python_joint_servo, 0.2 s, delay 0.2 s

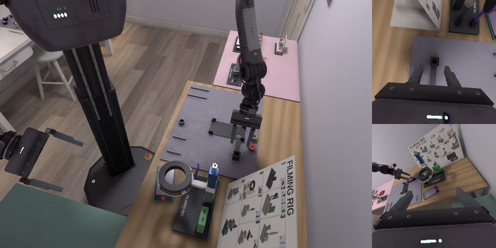R joints 95 88 -146 128 6 6 -102, 381 -163 291, 50 71 -50, 60 -70 -39, 110. L joints 60 69 -118 77 -7 17 -121, 436 413 79, 35 -35 -87, -71 -70 0, 52. Torso joints 936. Base. Camera 807 -78 833, -56 35 -75, 50 86 3
right.servo_j([1.652, 1.539, -2.551, 2.241, 0.102, 0.103, -1.772])
right.gripper.move(0.110)
left.servo_j([1.048, 1.213, -2.061, 1.352, -0.126, 0.289, -2.105])
left.gripper.move(0.052)
torso.move(0.936)
base.move(0.000, 0.000, 0.000)

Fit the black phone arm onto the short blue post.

left.servo_j([1.039, 1.198, -2.058, 1.337, -0.120, 0.289, -2.099])
